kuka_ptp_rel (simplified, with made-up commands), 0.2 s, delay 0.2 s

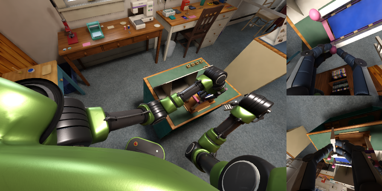R joints 25 9 131 -20 -84 -151, 504 -456 274, 34 -14 -93, -48 82 -30, 2, tips 0 -10 145, 12 8 147, -12 9 146. L joints -46 43 73 21 -82 150, 520 -287 234, -1 0 -100, 19 -98 0, 9, tips 0 13 146, 12 -14 147, -12 -12 147. Torso joints 627. Base. Camera 97 17 835, 47 15 -87, 30 -96 0

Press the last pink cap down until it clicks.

R: GRIP(0.2)
L: PTP_REL {A1 -0.02, A2 -0.18, A3 -0.45, A4 0.02, A5 0.59, A6 -0.21}
L: GRIP(0.0)
L: SET_thumb({thumb_x 0.0, thumb_y 1.4, thumb_z 0.9})
L: SET_index({index_x 0.0, index_y -1.8, index_z 0.9})
